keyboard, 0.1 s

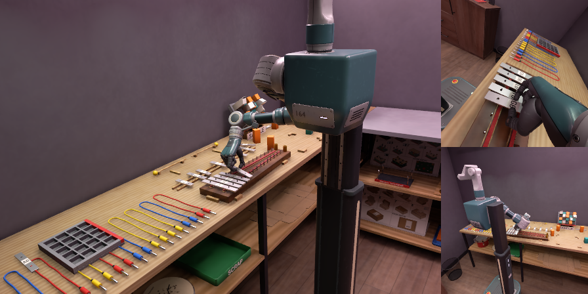R 35 608 1380, 20 97 -16, -65 1 -76, 9, tips 19 29 108, 19 61 109, 7 45 62, -10 42 56, -22 42 51. Base. Camera 670, -2 34 94, 100 6 0

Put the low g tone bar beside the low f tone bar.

> a1 r2 k1 l1 x9
